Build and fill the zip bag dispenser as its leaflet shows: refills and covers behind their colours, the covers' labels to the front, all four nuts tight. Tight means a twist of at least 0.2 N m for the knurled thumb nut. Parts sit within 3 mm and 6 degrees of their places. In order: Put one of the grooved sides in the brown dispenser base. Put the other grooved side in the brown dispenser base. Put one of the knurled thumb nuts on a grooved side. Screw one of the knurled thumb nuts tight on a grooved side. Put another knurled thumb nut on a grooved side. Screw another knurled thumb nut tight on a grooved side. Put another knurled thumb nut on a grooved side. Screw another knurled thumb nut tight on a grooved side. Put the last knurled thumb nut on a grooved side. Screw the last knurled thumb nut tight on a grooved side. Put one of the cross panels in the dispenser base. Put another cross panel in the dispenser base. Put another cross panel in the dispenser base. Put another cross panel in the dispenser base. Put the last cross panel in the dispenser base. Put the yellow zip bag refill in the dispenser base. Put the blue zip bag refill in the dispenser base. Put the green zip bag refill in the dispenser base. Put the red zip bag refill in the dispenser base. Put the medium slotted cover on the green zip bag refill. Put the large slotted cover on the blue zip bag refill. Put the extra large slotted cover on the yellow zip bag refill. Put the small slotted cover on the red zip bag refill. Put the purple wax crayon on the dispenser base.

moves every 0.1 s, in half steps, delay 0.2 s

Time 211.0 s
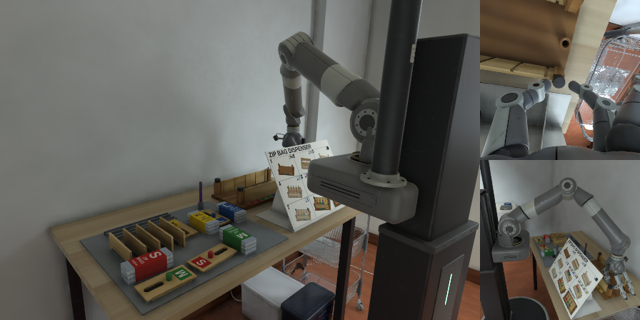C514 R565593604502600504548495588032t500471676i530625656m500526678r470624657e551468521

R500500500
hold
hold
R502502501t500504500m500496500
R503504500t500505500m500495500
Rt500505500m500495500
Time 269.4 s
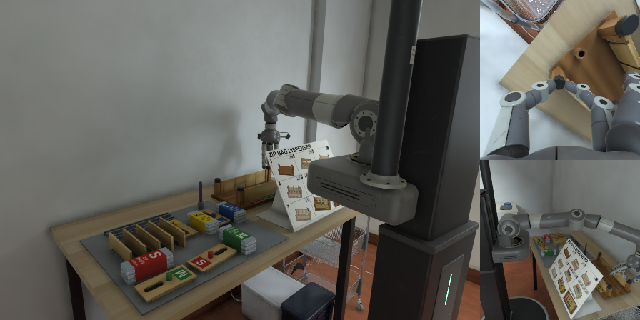C514 R540594630500600495496495400027t500474675i530621660m500525678r470620660e548511536

Rt500501500
hold
hold
Rt500501500
hold
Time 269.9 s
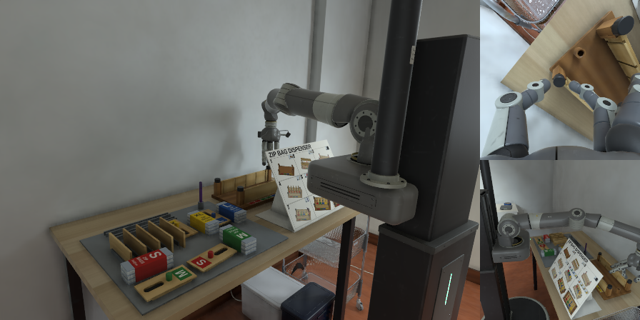C514 R540592630500600495496495400034t500470676i530624657m500528678r470625657e549510536

hold
R498500499
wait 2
R498500499
hold
Rt500496502i500498502m500504502r500498502
Rt500484505i500490508m500518504r500490508
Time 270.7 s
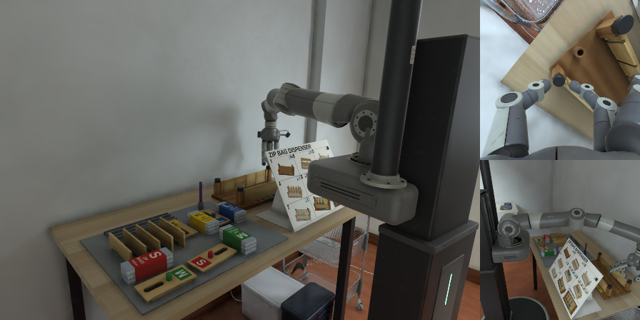C514 R540592630500600495496495400034t500471676i530624657m500528678r470625657e548510536

Rt500462506i500478516m500542505r500478516
Rt500448500i500471517m500546500r500477515
Rt500455496i500476513m500542495r500476513
Rt500473495r500485507
Rt500486495m500513496
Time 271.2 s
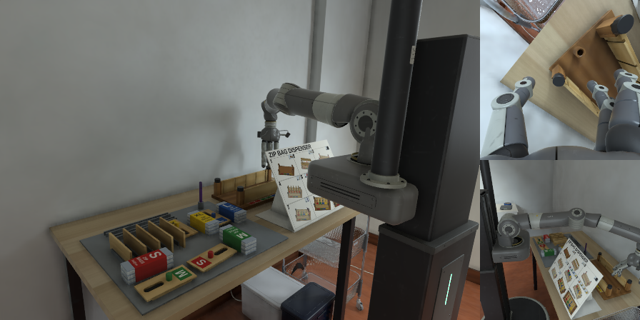C514 R540592630500600495496495400132t500423681i530596676m500578682r470599675e548510536

Rt500490497
Rt500495498i500498500m500501499r500498500
R495496491500496500500t500507499i500490500m500491500r500490500e482498491
R483486473500490500500t500512500i500488500m500488500r500488500
R463482447498484499500t500509499i500489500m500488500r500489500
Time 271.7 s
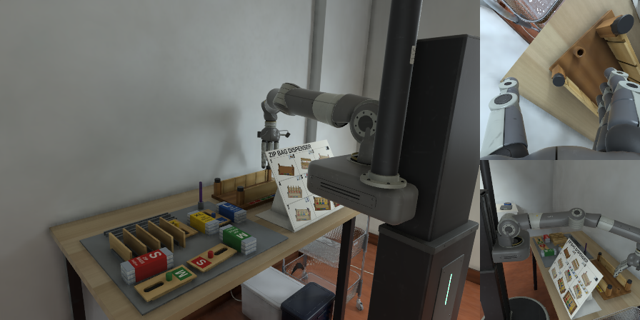C514 R540591629500600495497495400152t500410677i530587678m500587678r470587678e547510535

R446482421498476499500t500508499i500489500m500489500r500489500
R435486402498470499500t500507499i500489500m500489500r500489500
R430488392497466497500t500507500i500489500m500489500r500489500
R428490388497464497500t500507500i500489500m500489500r500489500
R425494389494462498500t500508500i500489500m500489500r500489500
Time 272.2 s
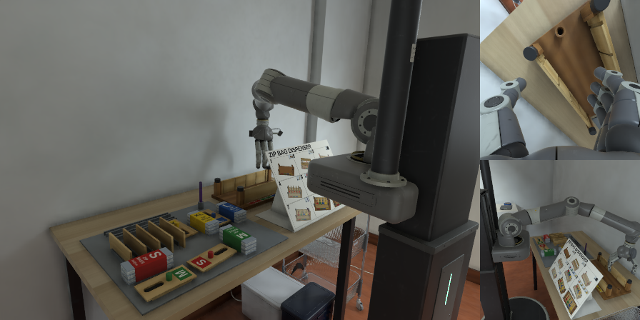C514 R525587608501600495520495402119t500424676i530568678m500567678r470568678e527496515

R425494386494460498500t500508500i500489500m500488500r500489500
R426496387495458496500t500509500i500489500m500488500r500489500
R425496386495456496500t500510500i500488500m500488500r500488500e464470407
R424496387495456496500t500510500i500488500m500488500r500488500e470474409
R425498389497456497500t500511500i500488500m500488500r500488500e478474413
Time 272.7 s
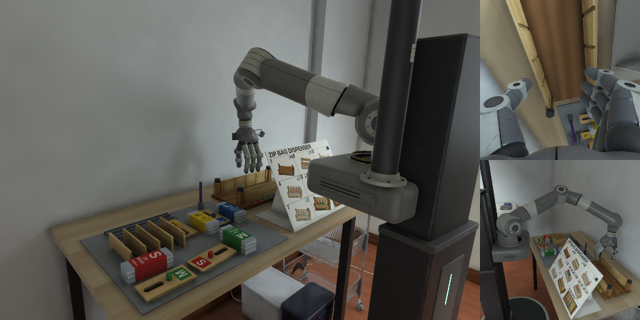C514 R505586577505600493556492417090t500436677i530550678m500549678r470551678e514484489

R426498387497456497500t500511500i500488500m500488500r500488500
R428498388495456496500t500510500i500488500m500488500r500488500
R427498390495456496500t500511500i500487500m500487500r500487500
R427500390497456497500t500511500i500487500m500487500r500487500
R428500388498454496500t500512500i500487500m500487500r500487500
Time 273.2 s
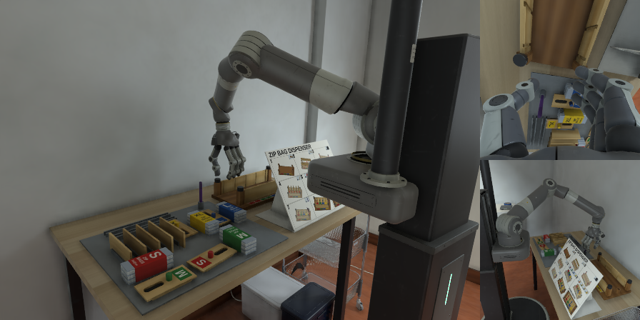C514 R485585546510599494585489448057t500451677i530532678m500531678r470532678e510477466

R428502388498454496500t500513500i500494500m500494500r500494500
R427502390498456499500t500513499i500494499m500495499r500494499
R427502390498456499500t500514499
R428502388498456496500t500514500i500497500m500497500r500496500
R428502388498456496500t500503499i500499500m500499500r500499500
